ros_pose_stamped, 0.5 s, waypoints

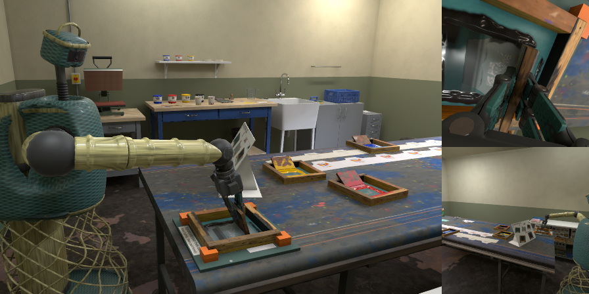R 784 -370 84, 26 10 -96, 89 36 28, 12. Base. Camera 734 -1429 597, -1 97 -26, 100 1 1
pose: {position: {x: 0.7842, y: -0.3698, z: 0.0844}, orientation: {x: 0.554, y: 0.820, z: 0.117, w: 0.080}}
gripper: {position: 0.0116}
base: {forward: 0.0000, left: 0.0000, turn_left: 0.000}

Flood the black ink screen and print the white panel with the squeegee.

pose: {position: {x: 0.7306, y: -0.3926, z: 0.0789}, orientation: {x: 0.556, y: 0.822, z: 0.105, w: 0.072}}
gripper: {position: 0.0000}
base: {forward: 0.0001, left: 0.0000, turn_left: 0.000}
